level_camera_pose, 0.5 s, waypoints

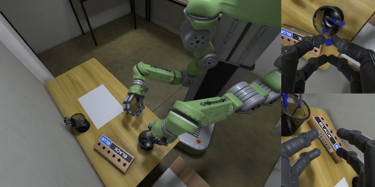R -70 647 332, -19 33 -92, -73 -67 -9, 27, tips 18 -22 147, 18 22 146, -18 21 146, -18 -22 146. L 38 577 181, -26 96 10, 90 28 -34, 7, tips 18 10 147, 18 -13 147, -18 -7 146, -18 6 146. Base. Camera 805, -3 82 58, 100 4 0
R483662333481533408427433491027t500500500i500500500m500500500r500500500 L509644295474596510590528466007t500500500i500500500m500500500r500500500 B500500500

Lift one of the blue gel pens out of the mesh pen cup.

L496642304453585522570551451000t500495498i500508497m500504499r500497499
